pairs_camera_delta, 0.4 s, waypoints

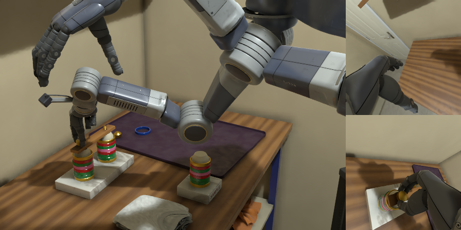R -269 74 1255, 1 92 39, -34 -37 86, 19, tips 12 32 124, 24 64 125, 6 68 125, -10 41 58, -21 40 53. L -148 -70 697, 1 92 40, 95 -13 27, 96, tips 15 12 123, 21 -106 124, 4 -106 125, -13 -107 122, -28 -104 102. Base. Camera 721, -1 -92 -40

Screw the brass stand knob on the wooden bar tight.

R: position x=+1 y=-1 z=+1 rotation rx=+0.3 ry=+34.2 rz=+14.3 grip=-16 thumb thumb_x=+9 thumb_y=+24 thumb_z=-9 index index_x=-2 index_y=-11 index_z=-3 middle middle_x=+0 middle_y=-12 middle_z=-4 ring ring_x=+0 ring_y=+1 ring_z=-2 little little_x=+0 little_y=+1 little_z=-2 | L: position x=+1 y=-1 z=+1 | base forward=+0 left=+0 turn_left=+0.0
